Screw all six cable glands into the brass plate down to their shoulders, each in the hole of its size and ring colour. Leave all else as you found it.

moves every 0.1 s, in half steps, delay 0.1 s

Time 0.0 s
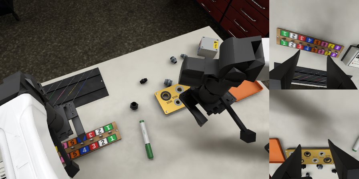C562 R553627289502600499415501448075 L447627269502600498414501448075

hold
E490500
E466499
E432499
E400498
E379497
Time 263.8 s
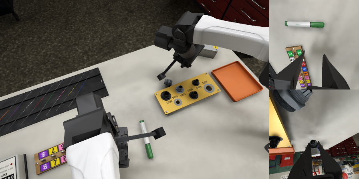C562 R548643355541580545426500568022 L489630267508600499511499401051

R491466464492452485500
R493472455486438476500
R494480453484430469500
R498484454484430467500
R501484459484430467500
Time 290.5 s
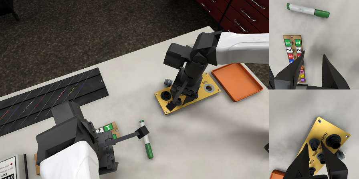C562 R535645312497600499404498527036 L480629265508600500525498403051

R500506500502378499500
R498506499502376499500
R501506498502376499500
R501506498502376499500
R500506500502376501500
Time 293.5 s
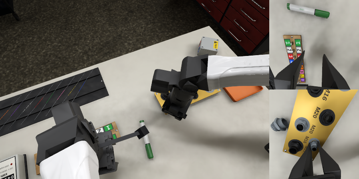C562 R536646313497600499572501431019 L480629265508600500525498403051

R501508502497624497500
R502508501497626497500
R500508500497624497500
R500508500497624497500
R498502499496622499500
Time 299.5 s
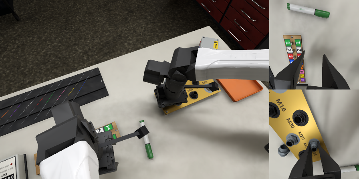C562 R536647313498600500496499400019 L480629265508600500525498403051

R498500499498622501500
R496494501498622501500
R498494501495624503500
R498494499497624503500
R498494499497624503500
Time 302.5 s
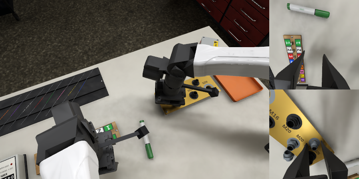C562 R535646312497600500514500401036 L480629265508600500525498403051

R501492498504376501500
R499492498503380503500
R499494496503378503500
R499494496503378503500
R499492502505378503500
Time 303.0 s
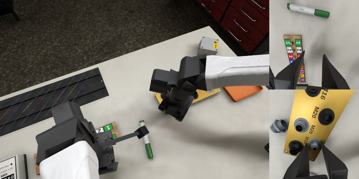C562 R535647312498600499593502463036 L480629265508600500525498403051

R500492506505386503500
R501492502504426501500
R501494502502468501500
R501494504501494502500
hold
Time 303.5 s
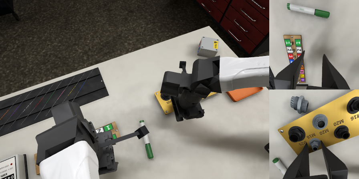C562 R535646313498600499599502516036 L480629265508600500525498403051

hold
R500494500502500501464
R501498498500500500500
R500498500
R497498497499508502500
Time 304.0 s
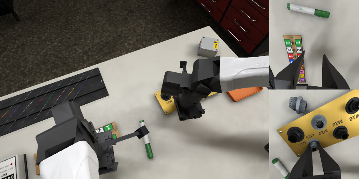C562 R535647312498600499599502516019 L480629265508600500525498403051

R497502497498546501500
R497506495496590499500
R500508500495618497500
R501508502497626497500
R500506500497624497500
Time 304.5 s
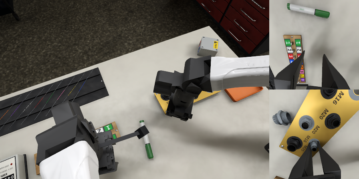C562 R536647313498600499585501447019 L480629265508600500525498403051

R499506502499622498500
R499506502499624498500
R499506502498626499500
R500506500498626499500
R498506499496626499500
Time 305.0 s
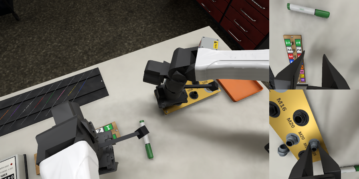C562 R536647313498600500497500400019 L480629265508600500525498403051

R498500499496624501500
R496496501497624503500
R496494501498626501500
R496494499496626501500
R498496501495626503500
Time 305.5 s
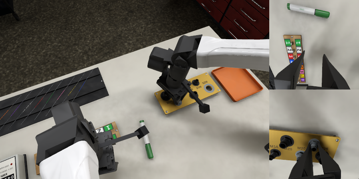C562 R536647313498600499412498452019 L480629265508600500525498403051

R498496501497626503500
R498496501498622501500
R498496501496626501500
R496496499498624501500
R495498495498616501500
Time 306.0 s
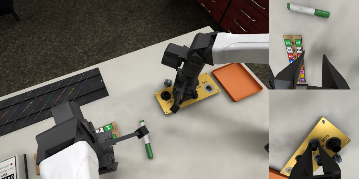C562 R535646312497600499415498552019 L480629265508600500525498403051

R498498499498576501500
R499498502500532500517
hold
hold
hold
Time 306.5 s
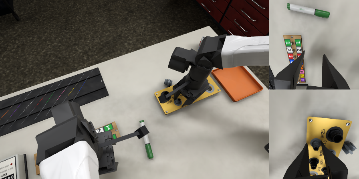C562 R536646311499600498436501577036 L480629265508600500525498403051

R494498509503496503500
R494500509503456503500
R494500509503412503500
R494502507503386503500
R498504501504376501500
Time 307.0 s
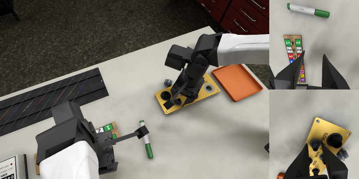C562 R535646312498600498412499547036 L480629265508600500525498403051

R501506502504378501500
R501508502504378499500
R500508500504376499500
R499506498502376499500
R501506498502378499500
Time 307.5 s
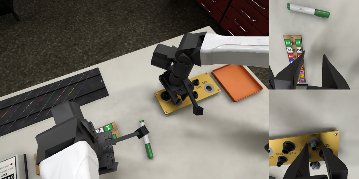C562 R536646312497600499422497438036 L480629265508600500525498403051

R500504500504378499500
R498500501506376502500
R495494503505378503500
R496494501506378502500
R499494498504378501500
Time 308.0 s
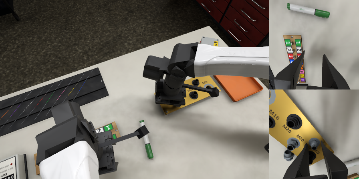C562 R535647312497600500514500401036 L480629265508600500525498403051

R499492498503378503500
R499492496503376503500
R499492496503376503500
R499494498503378503500
R501494502506378502500
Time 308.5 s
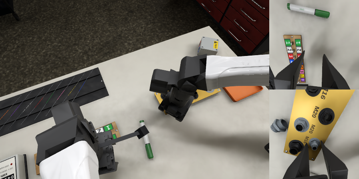C562 R535646312497600499593502463036 L480629265508600500525498403051

R503492505506388502500
R501492502503426503500
R499494502501468502500
hold
hold
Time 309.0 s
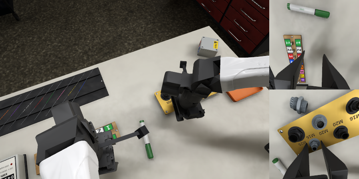C562 R535646313498600500599502516036 L480629265508600500525498403051

R500496500499500502464
R499498498
R501498498
R498498499499508502500
R499504496498546499500
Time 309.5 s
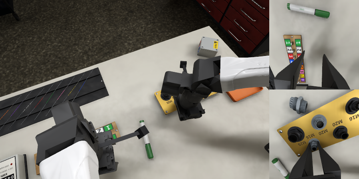C562 R535646312498600500599502515019 L480629265508600500525498403051

R497508495494590498500
R501510498494618498500
R501510502495624497500
R500508500497622497500
R500508500497626497500
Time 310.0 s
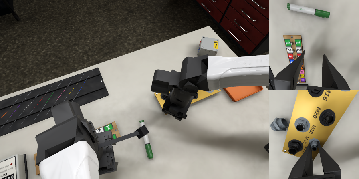C562 R536647313498600499580501440019 L480629265508600500525498403051

R500508500499626498500
R500508500497624497500
R500508500496622499500
R498506499496624499500
R498502499496624499500
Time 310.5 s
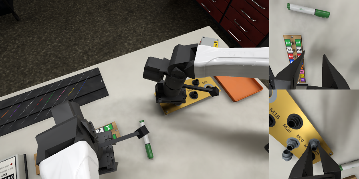C562 R536647313497600499477499403019 L480629265508600500525498403051

R496496501498624501500
R496494501498624501500
R498494499497624503500
R498494499495624503500
R498496501495626503500
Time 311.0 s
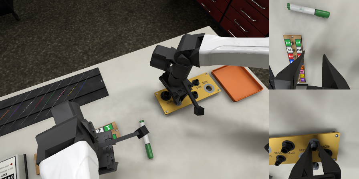C562 R536647313497600500404497473019 L480629265508600500525498403051

R498496501496622501500
R498496501498624501500
R497496497497622503500
R495496495497614503500
R498496499498576501500
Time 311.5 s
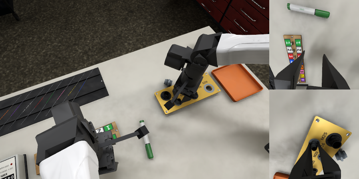C562 R535646312497600500427498568019 L480629265508600500525498403051

R500498500500532500517
R500498500500508500500
hold
R500496500
R500496500502494501500
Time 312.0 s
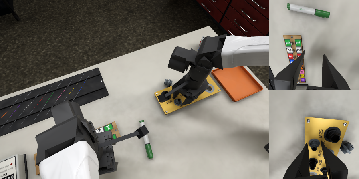C562 R535646312498600499437499578036 L480629265508600500525499403051

R500498500502454501500
R501498502502410501500
R496500499502384501500
R497504497502378501500
R500508500502376499500
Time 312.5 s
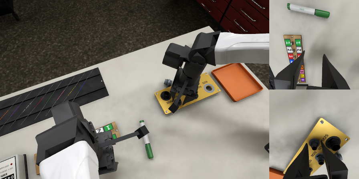C562 R535646312497600500402497518036 L480629265508600500525499403051

R502508501502376499500
R501506498502376499500
R499506498502378499500
R499506498502378499500
R500504500502376499500
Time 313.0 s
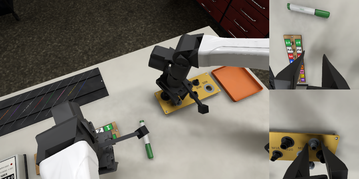C562 R536646312497600499435498424036 L480629265508600500525499403051

R499500502504376501500
R495494503505376503500
R496496501505376503500
R501494498506376502500
R501490498505376503500
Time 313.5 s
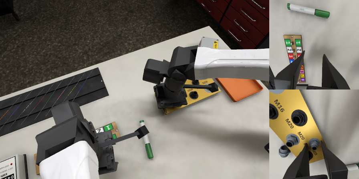C562 R535646312497600499534501406036 L480629265508600500525499403051

R501492496503376503500
R499492498503378503500
R497494497505378503500
R499492502505378503500
R502492507506388502500
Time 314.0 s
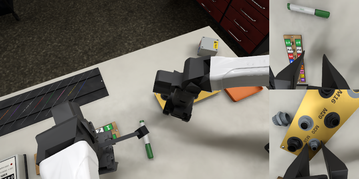C562 R535646313497600499598503482036 L480629265508600500525499403051

R501494504506424502500
hold
R501494504501494502500
hold
hold
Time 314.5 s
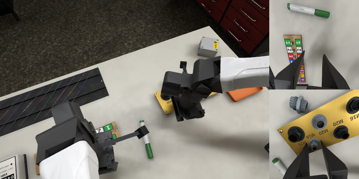C562 R535646313497600499599503515036 L480629265508600500525499403051

R500494500500500500464
R501498498
hold
R500498500500508500500
R499502498498546499500
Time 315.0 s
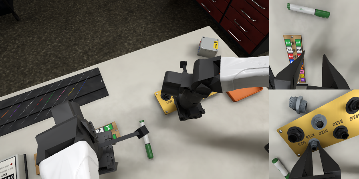C562 R535647312498600499599502516019 L480629265508600500525499403051

R499506498496590499500
R500508500497618497500
R501508504497624497500
R501508502497626497500
R501506502497624497500
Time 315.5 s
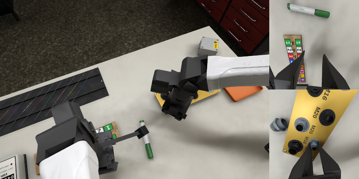C562 R536647313497600499579502439019 L480629265508600500525499403051

R499506502497624497500
R500506500497626497500
R500506500499626498500
R500506500497626497500
R498500499496624501500
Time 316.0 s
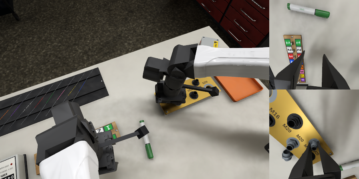C562 R536647313498600499477499403019 L480629265508600500525499403051

R498494499497626503500
R498494499498624501500
R498494499496624501500
R498494499496624501500
R498494499498622501500
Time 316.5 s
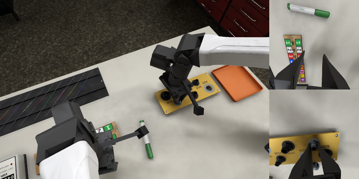C562 R536647313497600499404497472019 L480629265508600500525499403051

R498496501498622501500
R499496502497624503500
R497496497497624503500
R497496495498614501500
R498498499498576499500
